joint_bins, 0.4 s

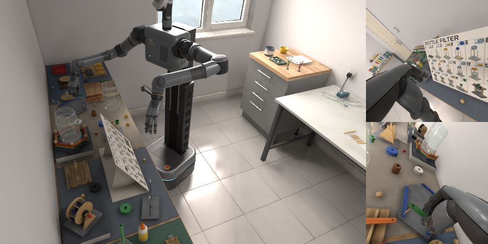R joints -3 49 6 87 74 -61 -46, 493 -499 78, 1 -2 -100, 85 53 0, 4, tips 17 36 123, 24 57 125, 6 57 124, -13 42 57. L joints 50 91 -55 111 -122 67 -108, 544 340 272, 0 1 -100, -87 -50 0, 96, tips 17 13 122, 29 -106 123, 6 -107 125, -18 -107 121. Torso joints 770. Base. Camera 1332 1136 1143, -64 -47 -61, -63 78 6

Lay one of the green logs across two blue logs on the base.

130 127 127 124 128 129 126 0 128 128 128 128 128 128 128 128 128 128 128 128 128 128 128 128 128 128 128 255 128 128 128 128 128 128 128 128 128 128 128 128 128 128 128 128
